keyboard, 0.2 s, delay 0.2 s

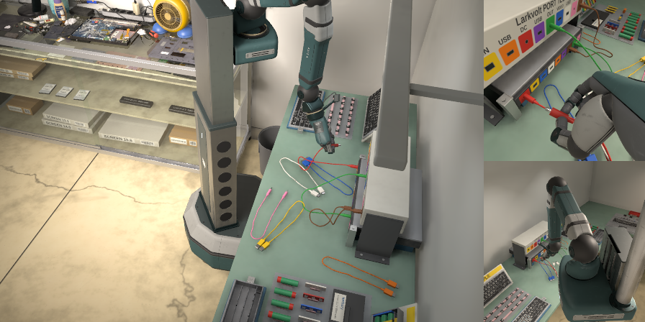R 343 1134 1260, 52 84 17, -12 27 -96, 0, tips 18 35 106, 19 55 108, 7 45 63. Base. Camera 1255, 0 69 72, 100 0 0

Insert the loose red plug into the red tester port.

> d17 r18 s33 i5 e2 j2 x1
